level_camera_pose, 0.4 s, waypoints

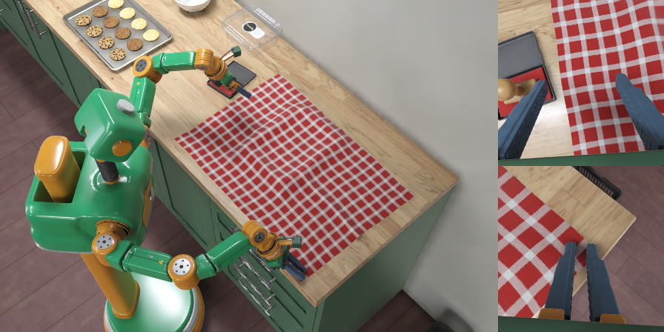R 113 1512 654, 56 82 -13, -24 1 -97, 12. L -61 1419 1265, 43 85 29, 56 0 -83, 80. Camera 2439, -2 83 56, 100 2 0
R528878413556582487476501403012 L485855566543585529556500417080

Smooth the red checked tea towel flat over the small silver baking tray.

R528879413555583487476501403012 L470853563541587529556501417080
